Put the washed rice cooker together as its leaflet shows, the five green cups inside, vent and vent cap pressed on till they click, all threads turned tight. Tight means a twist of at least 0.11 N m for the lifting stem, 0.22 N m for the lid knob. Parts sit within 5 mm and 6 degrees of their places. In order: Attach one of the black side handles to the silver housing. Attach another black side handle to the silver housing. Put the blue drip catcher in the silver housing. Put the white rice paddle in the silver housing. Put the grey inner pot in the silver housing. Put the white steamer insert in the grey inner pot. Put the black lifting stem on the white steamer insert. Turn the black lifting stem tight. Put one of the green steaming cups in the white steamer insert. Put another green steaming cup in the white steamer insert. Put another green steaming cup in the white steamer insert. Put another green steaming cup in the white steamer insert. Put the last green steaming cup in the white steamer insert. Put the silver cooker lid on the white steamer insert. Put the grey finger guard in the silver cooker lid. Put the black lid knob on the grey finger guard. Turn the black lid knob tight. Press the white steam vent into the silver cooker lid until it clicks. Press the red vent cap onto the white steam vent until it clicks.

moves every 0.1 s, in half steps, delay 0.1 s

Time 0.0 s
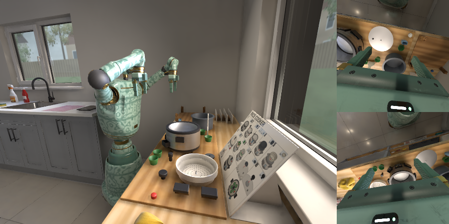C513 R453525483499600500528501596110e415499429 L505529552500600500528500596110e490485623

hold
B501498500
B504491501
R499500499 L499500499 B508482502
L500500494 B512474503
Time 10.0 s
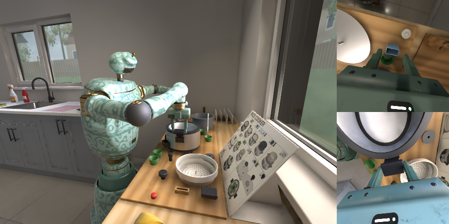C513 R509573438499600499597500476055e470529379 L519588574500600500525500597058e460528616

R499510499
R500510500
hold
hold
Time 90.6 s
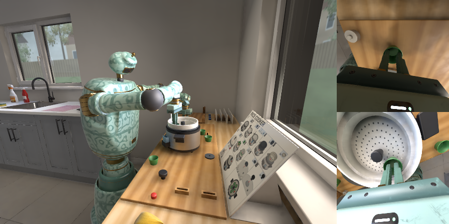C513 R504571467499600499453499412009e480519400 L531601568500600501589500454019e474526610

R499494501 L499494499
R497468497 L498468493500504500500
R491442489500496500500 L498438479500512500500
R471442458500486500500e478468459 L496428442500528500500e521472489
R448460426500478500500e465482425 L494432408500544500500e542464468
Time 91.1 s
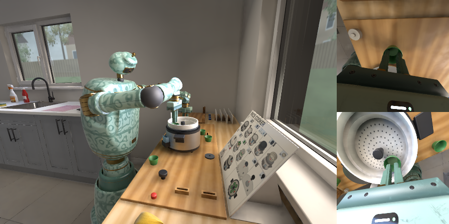C513 R504565467500600499454499411009e479515399 L531594566500600500587500451019e474525610

R442498409500474500500 L495436390500552500500
R442530409500472500500 L493438388500554500500
R441558414499472501500 L493440391500554500500
R442572415499472501500 L493440391500554500500
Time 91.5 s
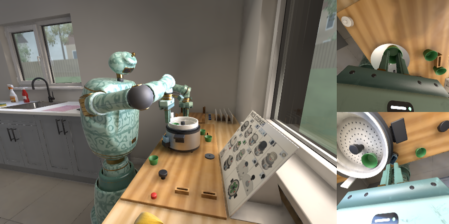C513 R492563449500600500470500405009e470515381 L530580544501600501564500423019e484517602

R444580416499470501500 L495438390500554500500
R444580419499470501500 L495438390499554501500
R448578426500474500500 L493440391499554501500e546458417
R456574436500478500500 L493440391500554500500e540456412
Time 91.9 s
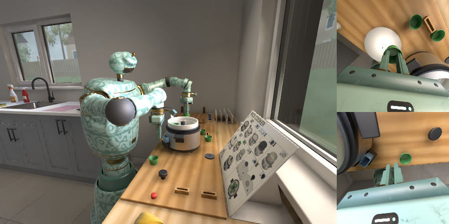C513 R480580432499600500492500400009e456524364 L528567521501600501529501404019e497509587

R471564460500486500500 L493438391499554499500
R488548484 L493442391497554500500
R497528497 L493462394499554501500
R500508500497500500500 L495486398500552500500
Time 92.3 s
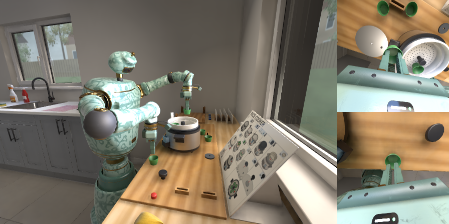C513 R474594423499600500503500400009e445530357 L527554497500600500488500401020e504501567

L494524411499546499500
L495556431499538499500
L498572463499522499500
L501570487499508499500
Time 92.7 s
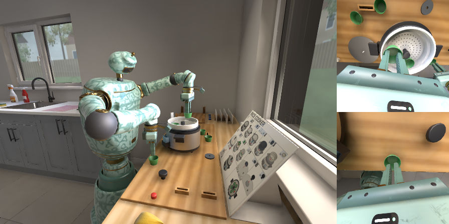C513 R474595423499600499503499400009e446530357 L525560476500600501453501412020e510508547

L500552500
L499530501
L499514501
hold
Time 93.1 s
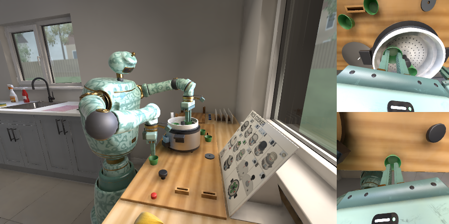C513 R474595423499600499503499400009e446530357 L525570475500600500451500413020e511514548

L500502503
hold
hold
hold
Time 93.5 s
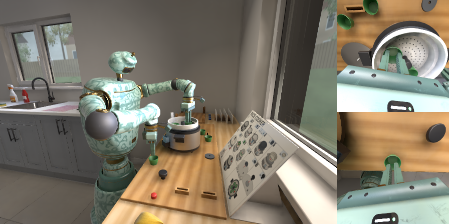C513 R474595423499600499503499400009e446530357 L525570476500600500451500413020e511514548

L499498499500500500490
hold
L499498501500500500497
hold
L499500501500500500506
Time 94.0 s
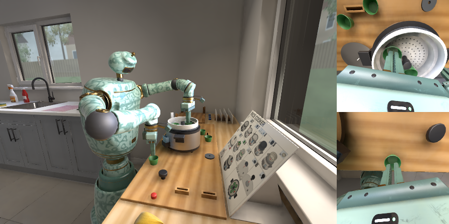C513 R474595423499600499503499400009e446530357 L525570476500600500451500413004e511514548

hold
hold
hold
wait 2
R499512501 L500498500
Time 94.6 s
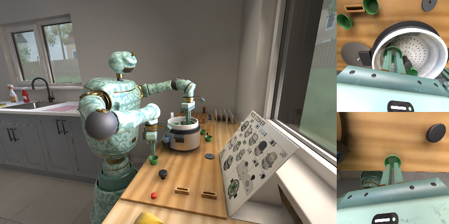C513 R474595423499600499503499400009e446530357 L525570476500600500451500413009e511514548

R500526500501500499500
R501530501
R500526500
R499516501
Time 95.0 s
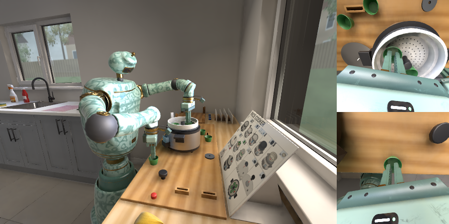C513 R474599423500600500503500400009e446533357 L525570476500600500451500413009e511514548

R499506501500498500515
R500500500500496500500
R500500500500496500500
R500500500500496500500
